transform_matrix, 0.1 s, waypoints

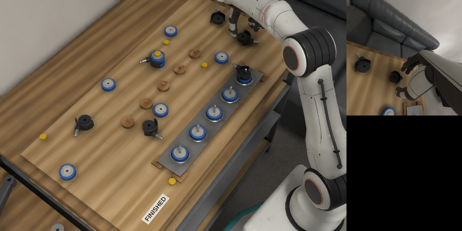R 623 -363 90, -1 1 -100, -28 -96 -1, 63, tips 21 24 177, 34 108 178, 9 109 178, -14 57 94, -31 55 84. Base. Camera 5 650 1190, 40 -41 -82, -72 -69 -1
matrix: 0.959 -0.285 -0.015 0.623 -0.284 -0.959 0.015 -0.363 -0.018 -0.010 -1.000 0.090; gripper: 0.063; thumb: 0.021 0.024 0.177; index: 0.034 0.108 0.178; middle: 0.009 0.109 0.178; ring: -0.014 0.057 0.094; little: -0.031 0.055 0.084
base: 0.000 0.000 0.000

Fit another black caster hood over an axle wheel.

matrix: 0.980 -0.200 0.002 0.641 -0.200 -0.980 -0.002 -0.386 0.003 0.001 -1.000 0.087; little: -0.030 0.056 0.083
